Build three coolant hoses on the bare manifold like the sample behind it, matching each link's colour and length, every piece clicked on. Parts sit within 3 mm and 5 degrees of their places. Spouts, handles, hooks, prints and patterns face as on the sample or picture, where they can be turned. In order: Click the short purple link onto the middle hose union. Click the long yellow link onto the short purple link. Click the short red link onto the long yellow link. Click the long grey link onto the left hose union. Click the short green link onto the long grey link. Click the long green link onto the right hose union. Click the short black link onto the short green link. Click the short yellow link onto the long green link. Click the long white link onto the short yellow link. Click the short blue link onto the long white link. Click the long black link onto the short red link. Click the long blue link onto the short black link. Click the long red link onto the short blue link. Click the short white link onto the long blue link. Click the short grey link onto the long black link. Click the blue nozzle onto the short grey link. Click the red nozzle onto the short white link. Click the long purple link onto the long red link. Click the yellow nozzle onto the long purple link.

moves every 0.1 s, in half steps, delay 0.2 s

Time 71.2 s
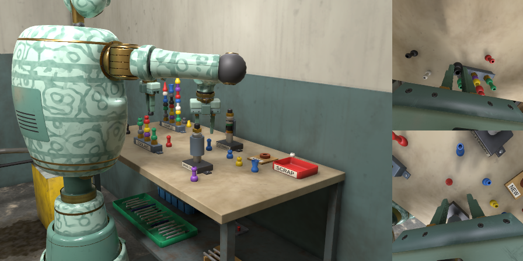C515 R510600615499599511600500509044e526531540 L448591681501600501558500419018e381530705

R581524451493500499500 L467476453
R580524453491500498500 L471478460
R578522456491500498500 L478484468
R565518464491500498500 L487490481
R550514472
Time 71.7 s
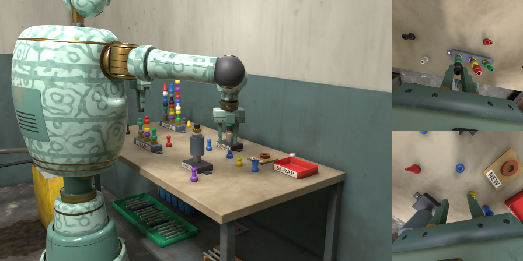C515 R532606602499600504600501510044e524532531 L440585669500600500558500419018e378524705

R527508484497500497500
R508502494
hold
hold
hold
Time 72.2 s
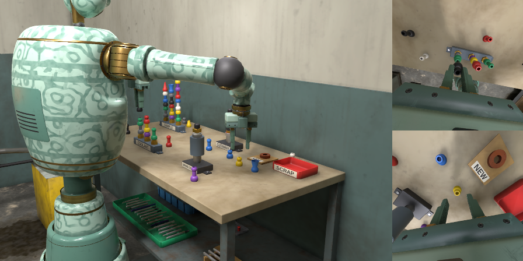C515 R541609597500600500600500510044e523533530 L439584668500600500558500419018e378522705

hold
R499518502 L500522500
R499538502 L502542501
R499548502 L502544501
R499544502 L500532500500500500500
R498534499e502506513 L498524499
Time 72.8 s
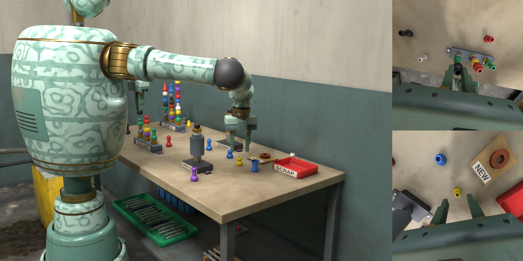C515 R540613597500600500600500510044e524535531 L439589668500600500558500419018e379525705

R498522499 L498520499
R500508500 L500512500
hold
hold
hold
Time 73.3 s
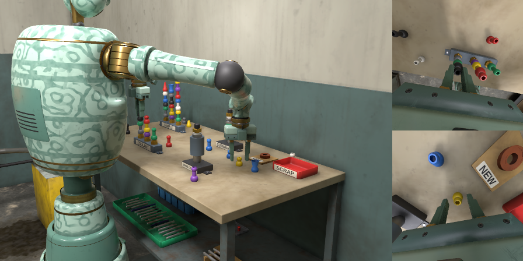C515 R540621598500600500600500510044e524536533 L440594668500600500558500419018e379529705

L497514500499500502500
L497520500
hold
hold
L497512500
L497508500e501512498
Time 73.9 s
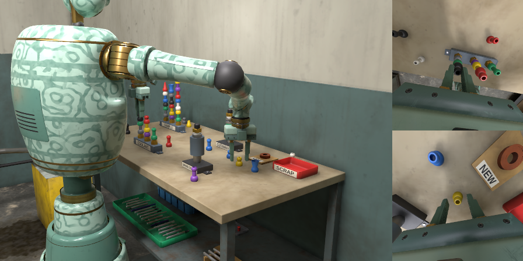C515 R540621597500600500600500510044e524536533 L440595668500600500558500418018e379529705

L498506499
hold
hold
hold
R500500500500500500460 L500506500500500500526
R500500500500500500460
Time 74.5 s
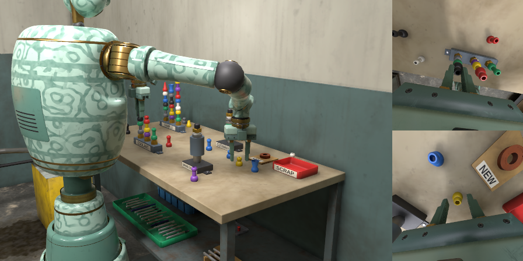C515 R540621598500600500600500510044e524536533 L440595668500600500558500419018e379530705

R500500500500500500460
R500500500500500500482
R497496500 L497496500
R492478501 L497482500
R483456504 L493470499
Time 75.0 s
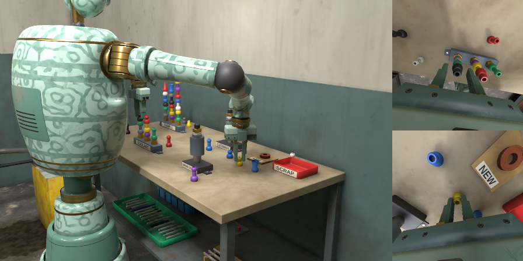C515 R541621598500600500600500510018e524537533 L440596668500600500558500419044e379531705

R457442510 L477464499
R430440516 L460470500
R409448522 L446492501
R398458526499500502500 L438516502
R393468529 L434532506
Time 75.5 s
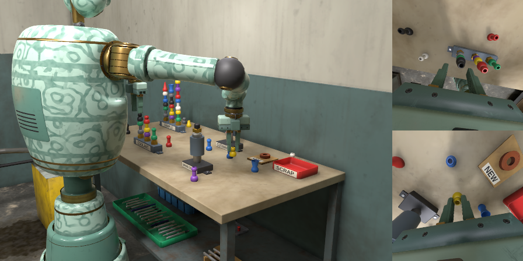C515 R532610600501600501600499510018e524533531 L435589668500600500558500419044e375526706

R390474532 L434538515
R392476536 L439542524
R395476542e513486577 L449542535
R397474549e509484597 L458540546
R400474554 L464540554
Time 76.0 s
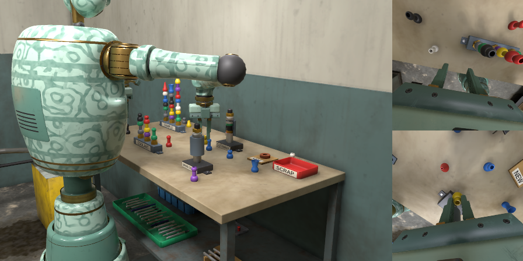C515 R505602607500600500600500509018e526532539 L419597671500600500558500419044e359531708

R405476561500500500500 L471536555
R410476565 L478532553
R415476572500500500500 L482526545
R418476574 L486520535
R419476575 L492510522501500498500
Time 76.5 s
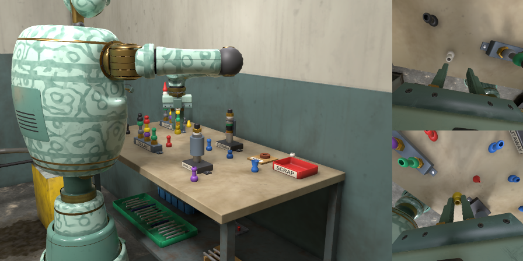C515 R480596622500600500600500510018e526528568 L411607684500600500558500419044e344536707

R423478571
R435480560
R451484548
R474490527
hold
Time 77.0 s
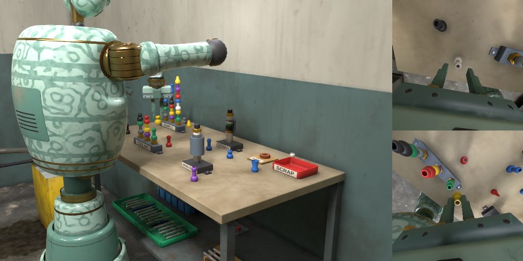C515 R460590640500600499600500510018e515522595 L409609689500600500558500419044e341537706

R500500500
hold
hold
L498500499
R500512497 L500510497
